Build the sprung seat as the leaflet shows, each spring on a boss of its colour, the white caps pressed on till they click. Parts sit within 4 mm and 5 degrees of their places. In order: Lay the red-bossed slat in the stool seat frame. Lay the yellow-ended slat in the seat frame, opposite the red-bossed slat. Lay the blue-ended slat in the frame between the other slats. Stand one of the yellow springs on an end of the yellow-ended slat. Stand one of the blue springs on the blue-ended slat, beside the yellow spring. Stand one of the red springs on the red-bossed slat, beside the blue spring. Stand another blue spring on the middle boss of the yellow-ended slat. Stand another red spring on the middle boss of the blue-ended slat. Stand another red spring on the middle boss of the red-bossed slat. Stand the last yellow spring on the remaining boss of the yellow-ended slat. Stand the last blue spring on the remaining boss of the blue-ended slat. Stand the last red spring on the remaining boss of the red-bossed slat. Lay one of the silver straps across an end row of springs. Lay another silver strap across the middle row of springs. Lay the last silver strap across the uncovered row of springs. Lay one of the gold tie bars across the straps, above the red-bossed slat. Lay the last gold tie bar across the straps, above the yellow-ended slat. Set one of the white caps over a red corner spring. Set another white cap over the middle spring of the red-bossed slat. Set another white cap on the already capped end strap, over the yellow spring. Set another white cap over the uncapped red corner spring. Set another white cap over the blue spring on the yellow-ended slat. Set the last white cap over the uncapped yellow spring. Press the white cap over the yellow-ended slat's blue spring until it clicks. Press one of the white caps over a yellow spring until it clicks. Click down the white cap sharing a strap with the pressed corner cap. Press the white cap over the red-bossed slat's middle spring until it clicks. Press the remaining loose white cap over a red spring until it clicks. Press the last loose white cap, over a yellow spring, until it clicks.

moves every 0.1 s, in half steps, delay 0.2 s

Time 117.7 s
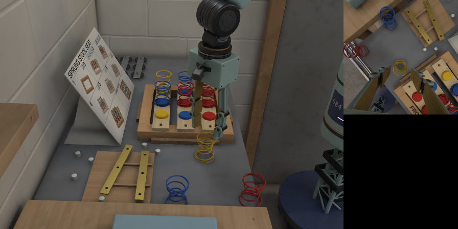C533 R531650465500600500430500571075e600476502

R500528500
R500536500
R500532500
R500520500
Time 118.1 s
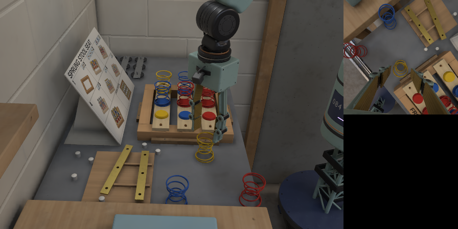C533 R531654465500600500430500571075e598479501

R500510500
hold
R500500500500500500481
hold
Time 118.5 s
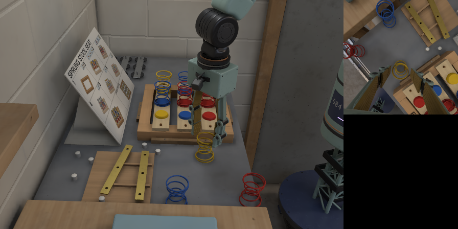C533 R531657465500600500430500571075e596480500

hold
hold
hold
hold
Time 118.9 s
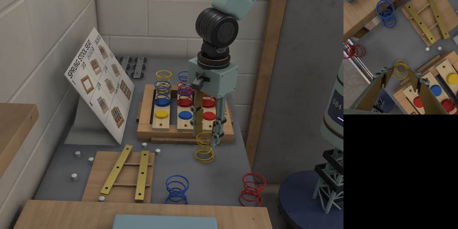C533 R531657465500600500430501571059e596480500

R500488500
R499472503
R496448506
R487434516
R468434534
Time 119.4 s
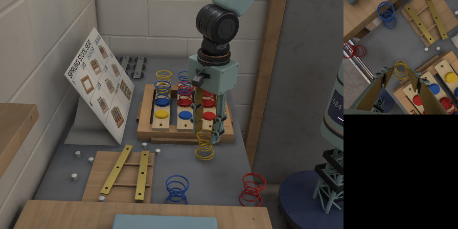C533 R531652466500600500430500571059e599477502

R450444553
R436458569
R432468575
R429474578
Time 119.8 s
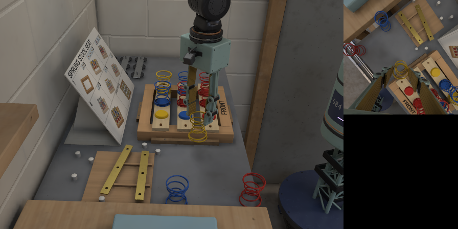C533 R522639476501600499430501571059e599473511

R427474579
R428474576
R430476576
R436480569
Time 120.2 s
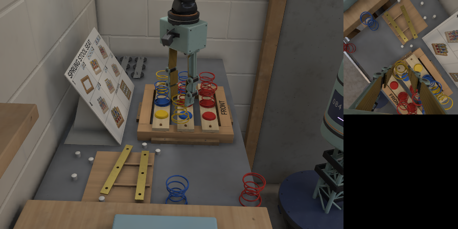C533 R507634492501600499430502571059e593475521

R445490559
R462516542
R474540527
R487546511
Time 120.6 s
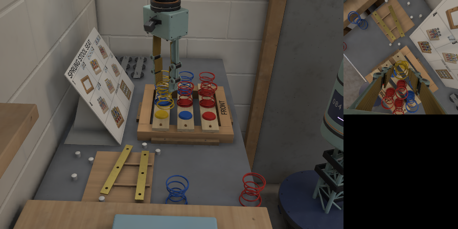C533 R496632504501600499430502571059e588479528

R497532503
R502518499
R502510499
hold
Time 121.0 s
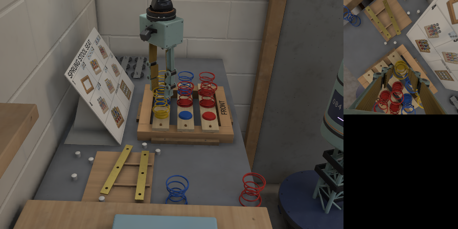C533 R494640506500600500430500571059e584482527

hold
hold
hold
hold
hold
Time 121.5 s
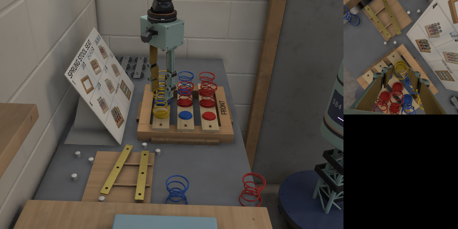C533 R494640506500600500430500571059e584482527

R502502499
R502504499
R501508497
R499510498
R500512500
R500510500
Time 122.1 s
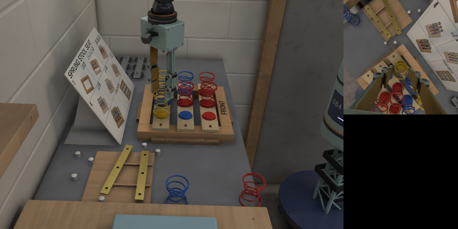C533 R494642505500600500430500571059e583483527

R500508500498500501500
hold
R501502502
hold
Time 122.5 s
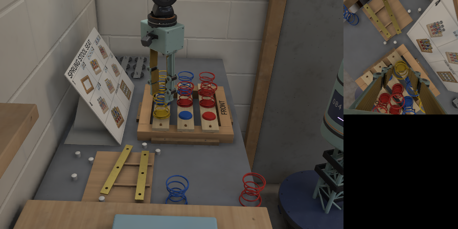C533 R494644505500600499430501571059e583484527

R500500500
hold
hold
R500500500500500500515
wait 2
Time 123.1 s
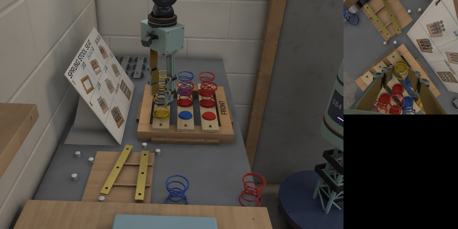C533 R494644506500600499430501571059e583484527

hold
hold
hold
hold
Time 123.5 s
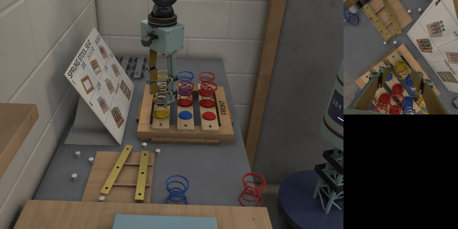C533 R494644506500600499430501571075e583484527

hold
R500488500
R501472497
R502458482
R506456464
R509472439
R513492422
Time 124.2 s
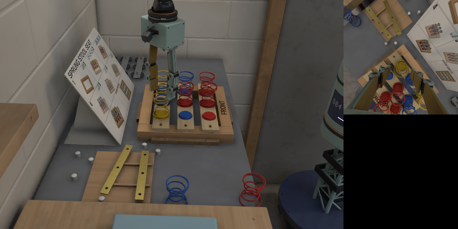C533 R495637503500600499430501571075e586480526

R513506405
R517506397
R517504393
R517504393
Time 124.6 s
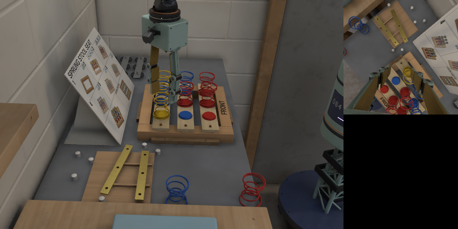C533 R497636486500600500430500571075e588482516

R516504394
R515504394
R517506393
R517506393
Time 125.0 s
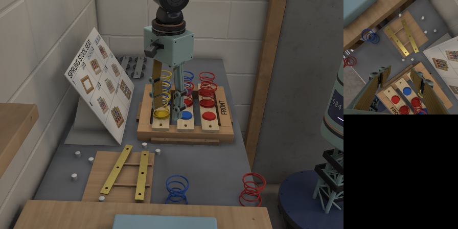C533 R501636464500600500430500571075e590486503

R515504394498498501500
R517504393
R517506393
R517506397
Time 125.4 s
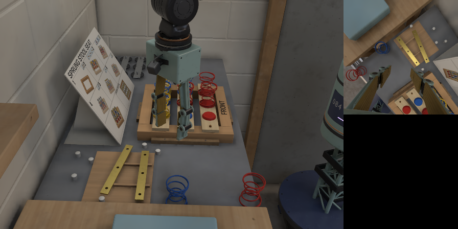C533 R504637442500600501429500571075e591491490

R513510405
R511518417
R510534443
R506550466
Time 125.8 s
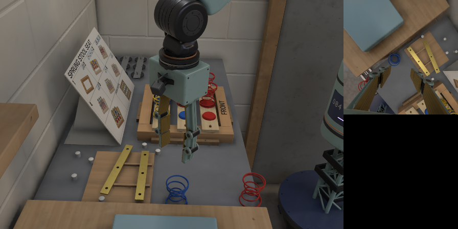C533 R508639419500600501429500571075e592498478

R500546487
R499532496
R500516500
R500510500
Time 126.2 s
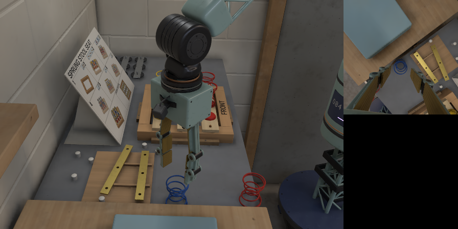C533 R509648415500600501429500571075e590504474

hold
R501502502
hold
hold
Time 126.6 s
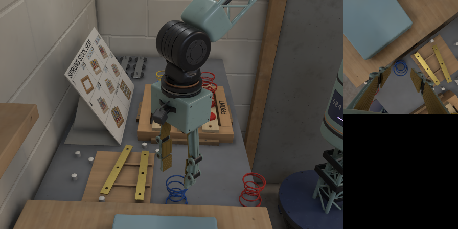C533 R509649414500600500429500570075e590504475

R500512500
R502526499
R502536499
R500534500
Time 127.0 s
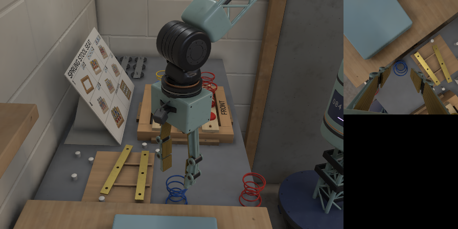C533 R509651415500600500429500570075e590505474

R500522500
R500510500
R500500500
R500500500500500500481
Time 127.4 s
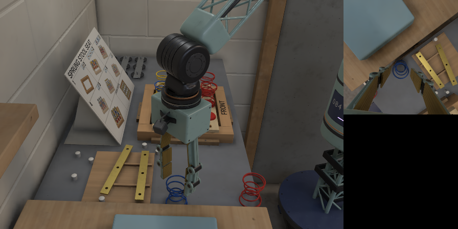C533 R509657415500600500429500571075e588507473

hold
hold
hold
hold
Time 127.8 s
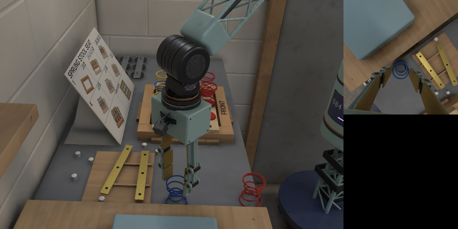C533 R509657415500600500429500571061e588508473

hold
R500484500
R499468503
R500446511
R502438523
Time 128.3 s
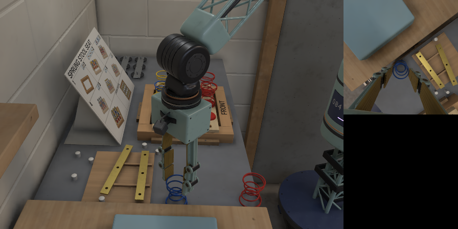C533 R509654415500600500429500570061e589506474

R504440550
R505450575
R506468596
R510478605
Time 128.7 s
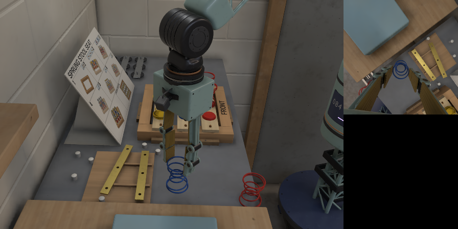C533 R509643424499600499429500570061e593495481

R509482610
R507482610
R509482610
R507484610
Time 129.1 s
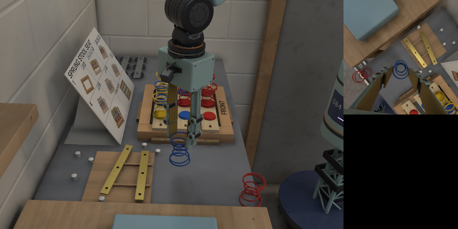C533 R511638446499600498429501571061e595484495

R507484609
R507484609
R509482608
R509482610
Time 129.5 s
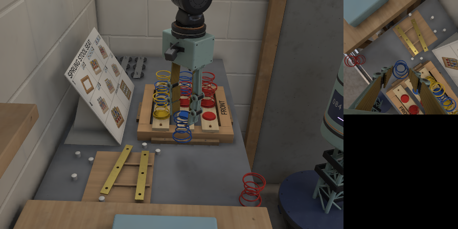C533 R513635469500600498429501571061e597476508

R507482609
R506486607
R507490598
R508498584
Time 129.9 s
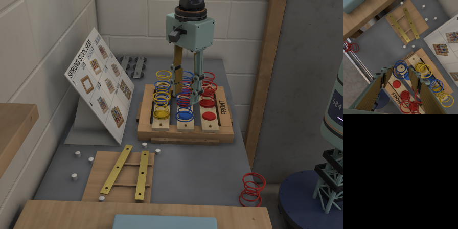C533 R515632491500600498429501570061e599470521

R504520561
R501542536
R499548515
R500534504
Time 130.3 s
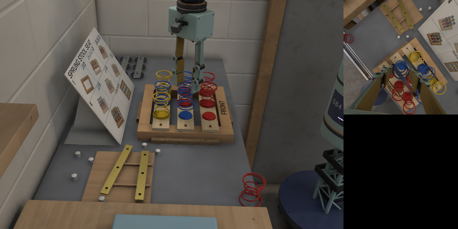C533 R516635505500600499429501571061e598469528

R500518500
R500510500
hold
hold
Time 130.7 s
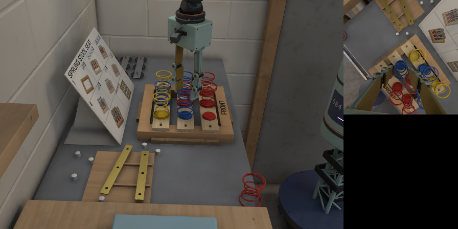C533 R516641506500600500429500570061e595472527

hold
R500500500
R502502499
R503506501
R501508502
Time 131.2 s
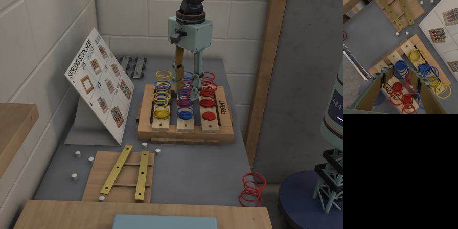C533 R516641506500600500429500571061e595472527

R500510500
R500510500
R500510500
R500508500
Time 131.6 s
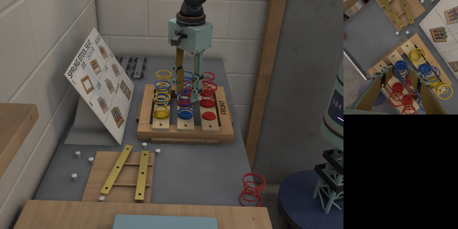C533 R516643506500600500429500571061e594473527

R500506500
R500502500
hold
hold
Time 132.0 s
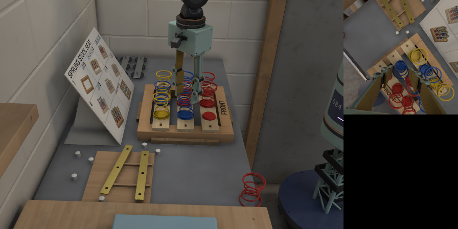C533 R516644506500600500429500570061e594473527

R500500500500502500514
hold
hold
hold
hold
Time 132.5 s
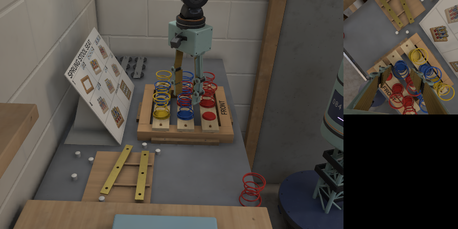C533 R516644506500600500430500571075e594473527

hold
R500486500
R503470497
R510456481
R517458461
R531474439
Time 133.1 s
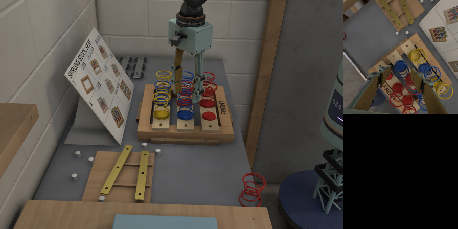C533 R517640506500600500430500571075e597470527

R539492423
R545502410
R551504402
R552504399
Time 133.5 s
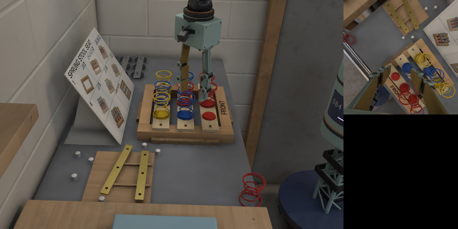C533 R523636492500600500430500571075e603468519

R552504399
R552504399
R552504399
R550506400
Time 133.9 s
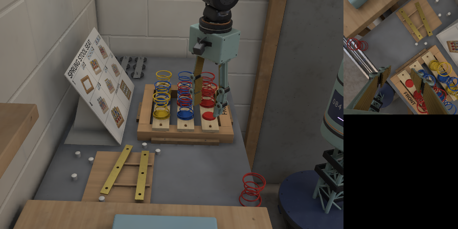C533 R534636471500600501430499571075e609468507

R551506402
R551504402
R552502399
R552504399
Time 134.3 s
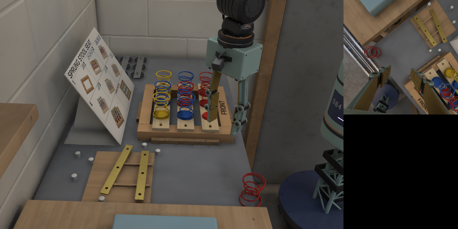C533 R544637451500600501430499571075e614469495

R551506402
R545508410
R539516421
R528534443
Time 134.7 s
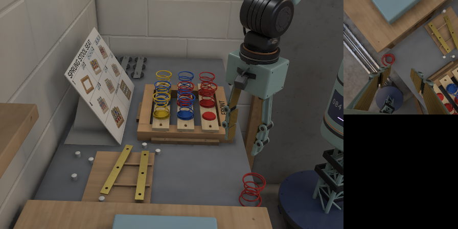C533 R555638430500600501430499571075e620471483

R516550464
R508548486
R503534497
R499518503
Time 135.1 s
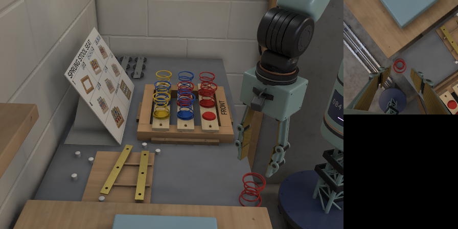C533 R560646419500600501430499571075e619477475

R498512501
hold
hold
hold
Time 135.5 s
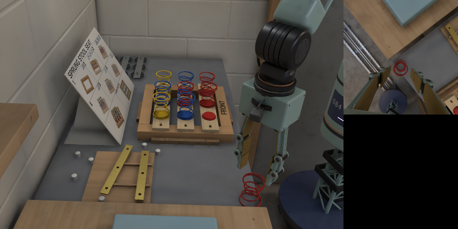C533 R561650419500600500430500571075e618478475

hold
R500514500
R499528498
R499536498
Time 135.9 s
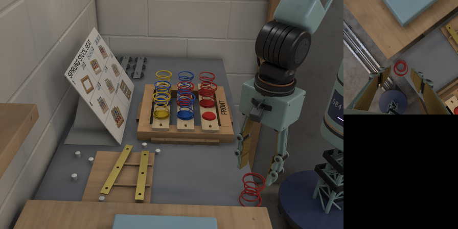C533 R561650419500600500430500571075e617478475

R500530500
R501520502
R500512500
hold
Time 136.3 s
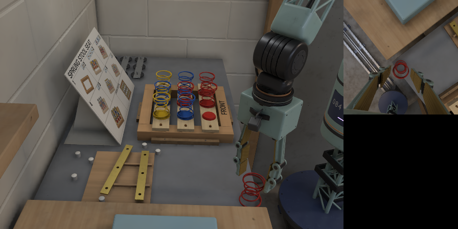C533 R560657419500600500430500571075e615482472

hold
R500500500500498500481
hold
hold
hold
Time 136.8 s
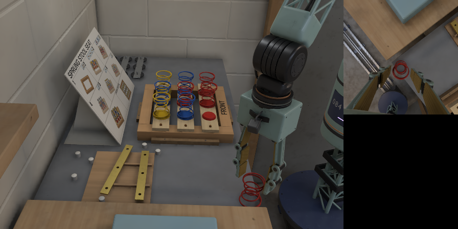C533 R560657419500600500429500571074e615482472

hold
hold
R500500500500500500496
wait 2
R500486500
R501470502
R497448510
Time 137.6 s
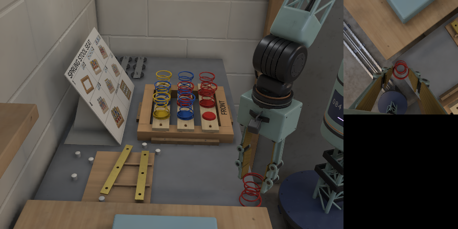C533 R560657419500600500429500571059e615482472

R493438522
R488440547
R482450571
R474468591
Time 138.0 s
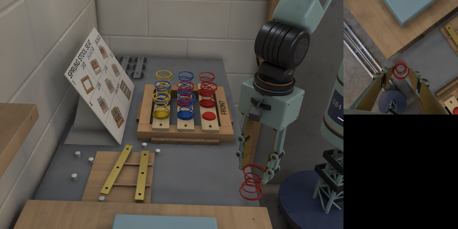C533 R560646422500600499429500570059e619474479

R473478598
R470484603
R471484605
R471482605
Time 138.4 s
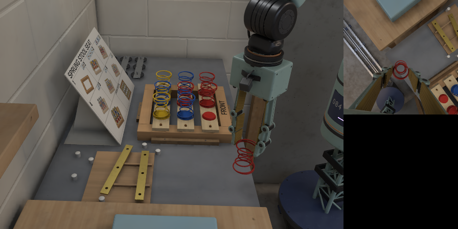C533 R555640441500600498429501570059e617468493

R471484605
R470482603
R471484605
R471484605
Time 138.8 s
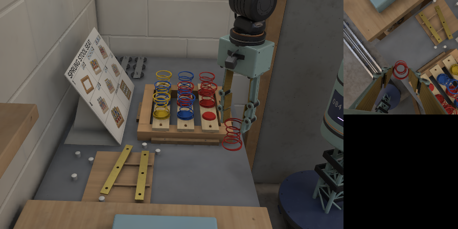C533 R549636462500600498429502570059e616463506

R471484605
R471484605
R472484600
R473488592
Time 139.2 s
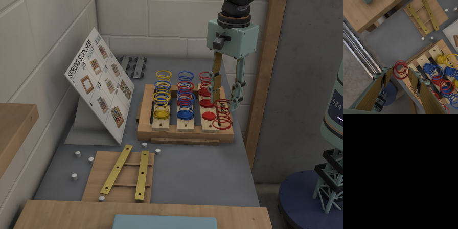C533 R543633484501600498429502570059e614460519

R477498579
R481522558
R488544537
R495546515
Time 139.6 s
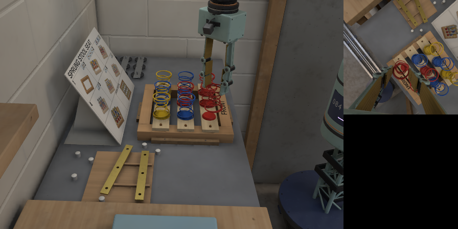C533 R538631502501600498429502570059e612459528

R500534504
R500518500
R500510500
hold
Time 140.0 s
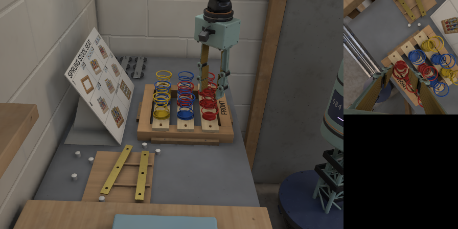C533 R537639506501600500429501571059e607463527

R499500498
hold
hold
hold
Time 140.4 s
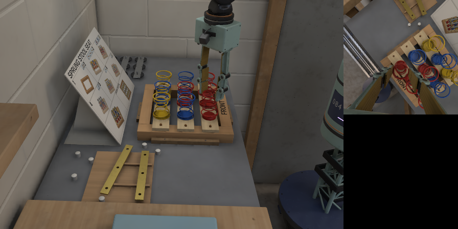C533 R537640506500600500429500571059e607463527

R500500500
R500504500
R500508500
R499510498
R500510500
